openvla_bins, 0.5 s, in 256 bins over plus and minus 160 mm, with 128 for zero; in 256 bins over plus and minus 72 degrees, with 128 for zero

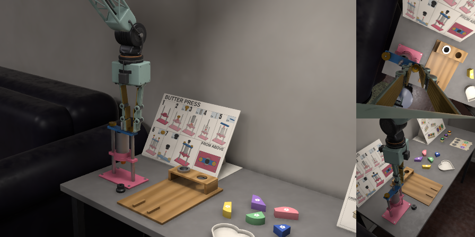R -174 23 1692, -2 96 29, 89 14 -42, 27. Camera 1539, 1 -96 -29

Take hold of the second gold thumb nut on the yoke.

128 128 128 128 128 128 54
